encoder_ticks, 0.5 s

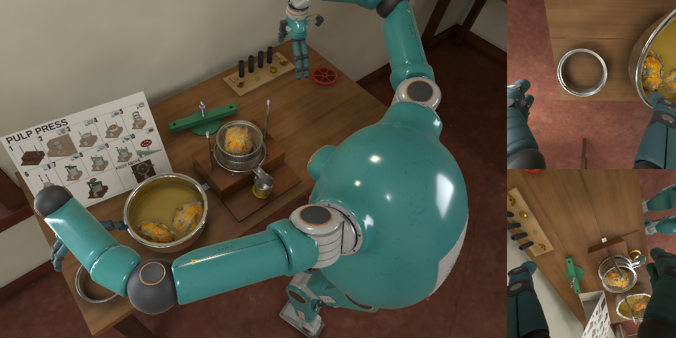R joints 106 76 -60 105 109 -105 -89, 441 -238 345, 0 1 -100, -84 54 0, 126, tips 0 -88 137, 12 87 139, -12 87 139. L joints 86 85 -74 70 -79 84 -103, 515 524 181, 0 0 -100, -29 -96 0, 126, tips 0 91 135, 12 -90 136, -12 -90 136. Torso joints 452. Base. Camera -33 570 1104, 34 -45 -83, -78 -62 2
3250,2909,1362,3247,3293,856,1032,126,0,-88,137,12,87,139,-12,87,139,3022,3021,1209,2842,1144,3007,875,126,0,91,135,12,-90,136,-12,-90,136,452,0,0,2048

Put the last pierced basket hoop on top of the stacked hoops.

3250,2909,1362,3247,3292,856,1032,126,0,-87,137,12,88,139,-12,87,139,2957,3034,1202,2845,1154,2942,866,126,0,91,135,12,-90,136,-12,-90,136,452,0,0,2048
